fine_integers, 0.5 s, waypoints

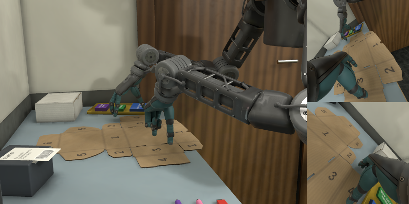R 542 -205 42, -10 -16 -98, 94 32 -15, 96, tips 15 -12 123, 21 106 124, 4 106 125, -13 107 122. L 406 121 43, -1 3 -100, -50 86 3, 56, tips 15 1 124, 15 -95 125, 6 -44 74, -10 -40 66. Base. Camera 366 1053 349, 6 -97 -21, -100 -6 -2
54213,-20515,4191,18018,25443,-2962,9600,1497,-1205,12306,2110,10566,12424,396,10634,12532,-1253,10670,12162,40585,12055,4340,8184,-30285,-433,5573,1504,133,12437,1521,-9507,12529,643,-4373,7439,-992,-4035,6613,0,0,0

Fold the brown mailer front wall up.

52945,-17613,1883,18020,25453,-2967,9600,1492,-1201,12307,2113,10562,12425,393,10631,12533,-1256,10666,12164,40542,12108,4345,8195,-30280,-433,5548,1509,140,12434,1531,-9482,12491,643,-4370,7374,-967,-4041,6656,-3,12,0
